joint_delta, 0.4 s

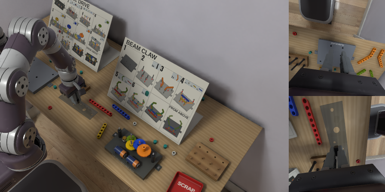R joints -27 25 39 95 1 21 -66, 376 -24 68, 0 1 -100, -100 -4 0, 11. L joints 26 -1 36 121 1 23 -26, 291 301 156, 0 -1 -100, -1 100 -1, 23. Torso joints 646. Base. Camera -15 -738 1029, 49 40 -78, 64 -77 0

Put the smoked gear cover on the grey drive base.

R575385465572505585426489 L499500500500499500501500 B500500500
